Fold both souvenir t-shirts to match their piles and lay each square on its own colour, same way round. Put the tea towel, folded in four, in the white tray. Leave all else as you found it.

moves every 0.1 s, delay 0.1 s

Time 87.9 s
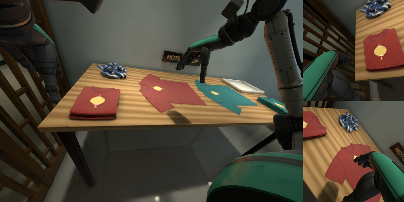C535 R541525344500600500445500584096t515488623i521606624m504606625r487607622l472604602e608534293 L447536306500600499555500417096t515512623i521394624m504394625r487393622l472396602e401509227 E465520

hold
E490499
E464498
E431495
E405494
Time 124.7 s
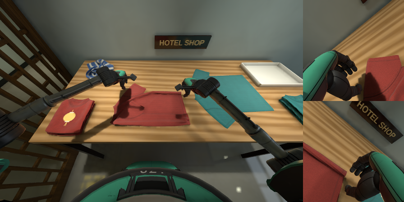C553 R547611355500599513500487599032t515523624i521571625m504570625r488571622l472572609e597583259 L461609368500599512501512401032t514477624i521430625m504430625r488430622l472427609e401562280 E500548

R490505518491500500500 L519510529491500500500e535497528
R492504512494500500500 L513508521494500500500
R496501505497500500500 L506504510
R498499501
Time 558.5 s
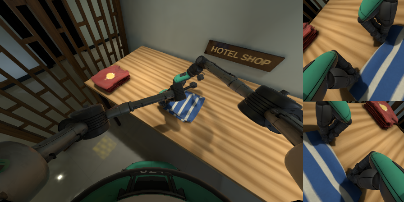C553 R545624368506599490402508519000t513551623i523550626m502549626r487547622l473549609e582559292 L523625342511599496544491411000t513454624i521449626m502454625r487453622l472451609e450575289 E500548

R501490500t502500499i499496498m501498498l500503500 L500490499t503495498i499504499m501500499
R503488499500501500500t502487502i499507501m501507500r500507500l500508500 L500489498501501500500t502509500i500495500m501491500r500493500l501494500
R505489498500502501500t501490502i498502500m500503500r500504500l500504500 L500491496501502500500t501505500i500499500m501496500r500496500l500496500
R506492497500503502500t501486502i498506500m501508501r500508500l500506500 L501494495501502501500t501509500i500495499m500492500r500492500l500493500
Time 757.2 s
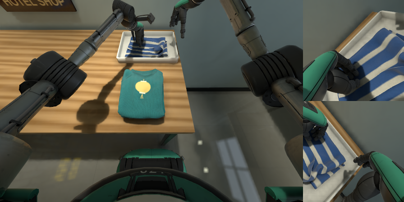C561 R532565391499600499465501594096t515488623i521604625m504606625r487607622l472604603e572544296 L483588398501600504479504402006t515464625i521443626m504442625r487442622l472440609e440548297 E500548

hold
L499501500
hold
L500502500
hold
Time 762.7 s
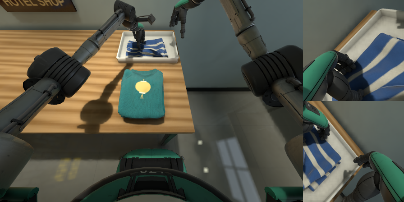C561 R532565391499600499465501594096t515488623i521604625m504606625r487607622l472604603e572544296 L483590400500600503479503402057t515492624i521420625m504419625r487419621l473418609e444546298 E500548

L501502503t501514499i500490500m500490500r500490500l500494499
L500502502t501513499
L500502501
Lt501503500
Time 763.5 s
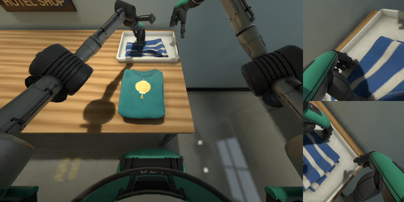C561 R532565391499600499465501594096t515488623i521604625m504606625r487607622l472604603e572544296 L483590401500600502479502402080t515504624i521409625m504409625r487409621l473410608e445545298 E500548

Lt501494501
Lt501493501
L500501502t501492500
L500501504502499499500t501492500
L501500505503499499500
L500500505503500499500t500495500
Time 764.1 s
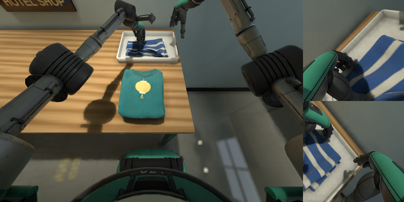C561 R532565391499600499465501594096t515488623i521604625m504606625r487607622l472604603e572544296 L483590402501600504480504402073t516497624i521409625m504409625r487409621l473410608e446544298 E500548

L500500505503500499500t500496501
L500500505503500499500
L500500505503500499500
L500500505503500500500
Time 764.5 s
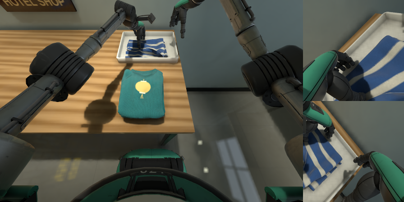C561 R532565391499600499465501594096t515488623i521604625m504606625r487607622l472604603e572544296 L484589404502600508480508402072t516496625i521409625m504409625r487409621l473410608e446544298 E500548

L500500506503500500500t500498500
L500500506503500499500t499499500
L500500505504500499500
L500499505
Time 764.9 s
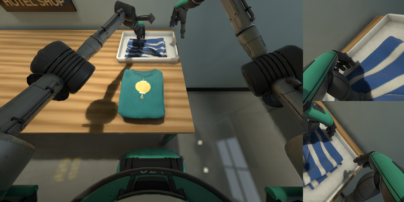C561 R532565391499600499465501594096t515488623i521604625m504606625r487607622l472604603e572544296 L484589407503599511480512403072t515496625i521409625m504409625r487409621l473410608e447544298 E500548

L500499505503500499500t500499500
L501500505503500499500
L500500505503500500500t499500500
L500499505503500500500t500499500
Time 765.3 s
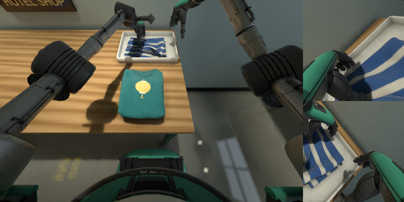C561 R532565391499600499465501594096t515488623i521604625m504606625r487607622l472604603e572544296 L484588409503599515480515403072t515496625i521409625m504409625r487409621l473410608e449543299 E500548

L500499505503500499500t500499500
L500499505503500499500t501500500
L500499505503500499500
L501500504503500500500
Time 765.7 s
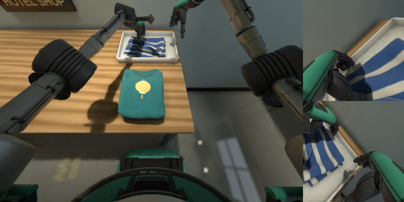C561 R532565391499600499465501594096t515488623i521604625m504606625r487607622l472604603e572544296 L484588411504598519480519404073t515497624i521409625m504409625r487409621l473410608e450542299 E500548

L501500503502500500500
L500500501
hold
Lt499500500
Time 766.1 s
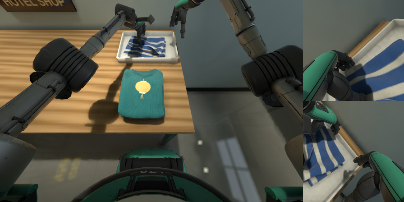C561 R532565391499600499465501594096t515488623i521604625m504606625r487607622l472604603e572544296 L484588412504598520480521404073t515497624i521409625m504409625r487409621l473410608e450542298 E500548

Lt499500500
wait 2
R502499500500499500500 L500499500
R505498499500497500500 L500496500
R509496499501496500500 L500494500
R511495498501495500500 L501492500
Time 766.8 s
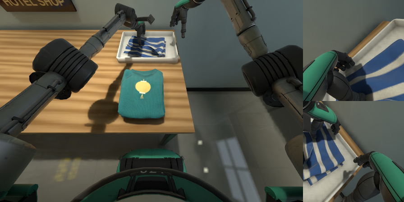C561 R533565391499600499463501593096t515488623i521604625m504606625r487607622l472604603e574544295 L484587412504598520480521404073t515497624i521409625m504409625r487409621l473410608e449542298 E500548

R512495498501495500500 L502493499
R512495498501495500500 L503495499
R512495498501494500500 L505498499
R511495497501494500500 L509499498
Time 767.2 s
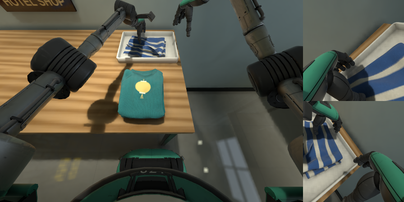C561 R538563390499600501456499590096t515488623i521604625m504606625r487607622l472604603e577544295 L485585411504598520480521404073t515497624i521409625m504409625r487409621l473410608e450541299 E500548

R511496498501495500500 L511499498
R510496498501496501500 L512499498
R510496498500496501500 L512498498499500500500
R509496498500496500500 L513499497
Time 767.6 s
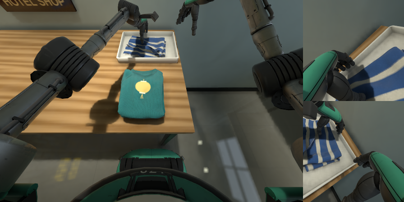C561 R543561389499600502450498586096t515488623i521604625m504606625r487607622l472604603e579544294 L489584411504598520480521404073t515497624i521409625m504409625r487409621l473410608e453540298 E500548

R508496499501496500500 L512499497
R508496498501496500500 L512500497
R509496498501496500500 L512500497e508493501
R510496498501495501500 L512500496499500500500e507493500
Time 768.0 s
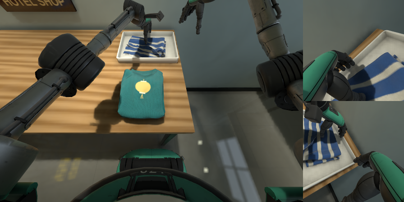C561 R546560389499600503444497583096t515488623i521604625m504606625r487607622l472604603e581543293 L495584410504598519480520404073t515497624i521409625m504409625r487409621l473410608e457538298 E500548

R511496498500495501500 L511499495e504497500
R510496498500495500500 L512501494499500500500e500501500
R509495499501496500500 L510501494
R508497498501496500500 L509501493
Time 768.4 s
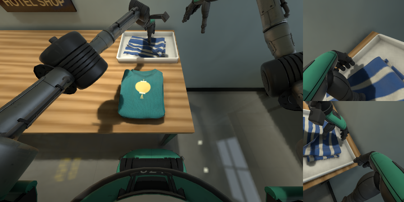C561 R551558388498600503438496579096t515488623i521604625m504606625r487607622l472604603e582542293 L500585408504598518480519404073t515497624i521409625m504409625r487409621l473410608e457538298 E500548

R506497499500497501500 L509500492499500500500
R505498499500498500500 L508501490
R502499499500499500500 L506502489e486504502
L505502489
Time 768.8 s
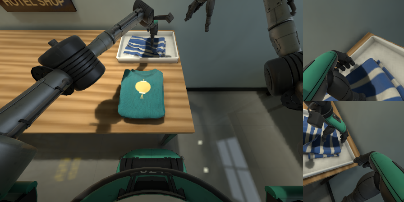C561 R553557388497600504435495576096t515488623i521604625m504606625r487607622l472604603e583541293 L503585404504598517480518404073t515497624i521409625m504409625r487409621l473410608e453541298 E500548

L504500489
L504501488
L503500488
L501500487
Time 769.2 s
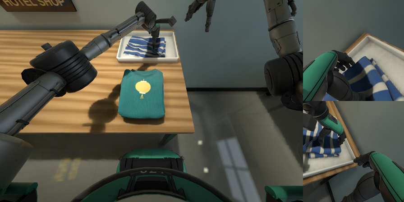C561 R553557388497600504435495576096t515488623i521604625m504606625r487607622l472604603e583541293 L505586399504598517480518404073t515497624i521409625m504409625r487409621l473410608e447543298 E500548

L499500487
L498500488
L495500489
L493500490
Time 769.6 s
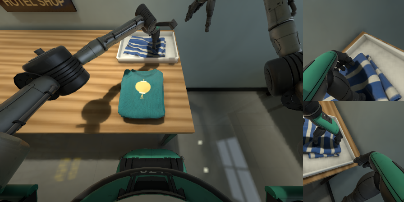C561 R553557388497600504435495576096t515488623i521604625m504606625r487607622l472604603e583541293 L505586394504598518480518404073t515497624i521409625m504409625r487409621l473410608e440546298 E500548

L491500493
L489499497
L487500499
L488500500
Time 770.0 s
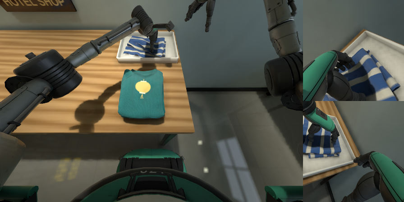C561 R553557388497600504435495576096t515488623i521604625m504606625r487607622l472604603e583541293 L501586392504598517480518404073t515497624i521409625m504409625r487409621l473410608e435547297 E500548

L488500501
L488499502
L488499503
L489499504
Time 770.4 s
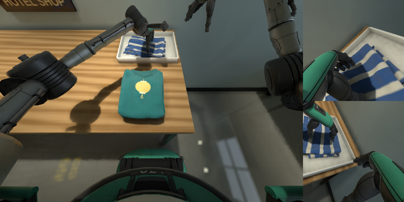C561 R553557388497600504435495576096t515488623i521604625m504606625r487607622l472604603e583541293 L495586392504598517480518404073t515497624i521409625m504409625r487409621l473410608e431547296 E500548

L491499505
L494500504
L497499502
hold
